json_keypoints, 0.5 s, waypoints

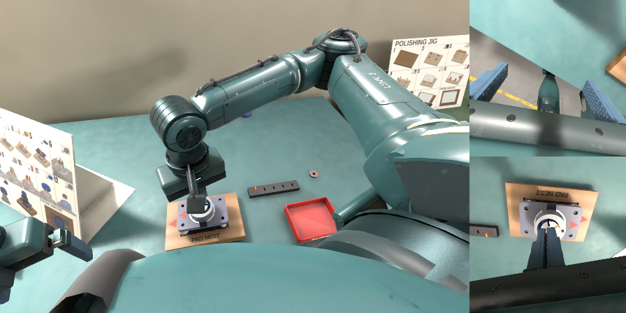R 318 -80 151, 0 -1 -100, 2 100 -1, 2. L 318 201 154, -1 0 -100, 0 -100 0, 110. Base. Head -30 48. Camera 98 -39 526, 58 -33 -74, -50 -87 0
{"right": {"points": [317.6, -78.5, 271.4, 317.6, -90.7, 151.5, 318.1, -68.6, 151.3]}, "left": {"points": [318.9, 200.3, 273.6, 318.1, 135.6, 153.5, 318.0, 265.6, 153.7]}, "base": [0.0, 0.0, 0.000], "head": [-0.524, 0.838]}

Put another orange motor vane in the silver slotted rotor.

{"right": {"points": [317.2, -78.1, 258.8, 316.9, -89.0, 138.9, 317.2, -68.9, 138.8]}, "left": {"points": [318.8, 200.3, 273.6, 318.0, 135.5, 153.5, 317.8, 265.5, 153.7]}, "base": [0.0, 0.2, 0.000]}
